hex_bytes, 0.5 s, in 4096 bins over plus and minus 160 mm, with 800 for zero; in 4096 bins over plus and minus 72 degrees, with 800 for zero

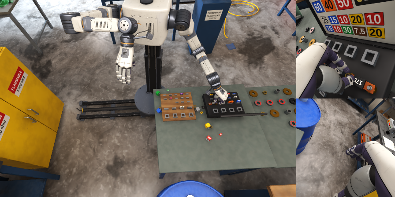R -113 639 524, 0 100 0, -22 0 -98, 96, tips 15 -12 123, 21 106 124, 4 106 125, -13 107 122, -28 104 102. L 468 1061 575, 0 100 0, -82 0 58, 0, tips 18 -38 124, 16 -59 126, 6 -44 74, -10 -40 66, -21 -39 59. Base. Camera 2019, -3 86 50, 100 4 0

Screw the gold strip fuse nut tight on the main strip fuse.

80080080080080080000080080080080080080080080080080080080080080080080480A8038007F7D89FF77FA7977D280E86B7D38017F47D28018017D280A7F27D7800800800
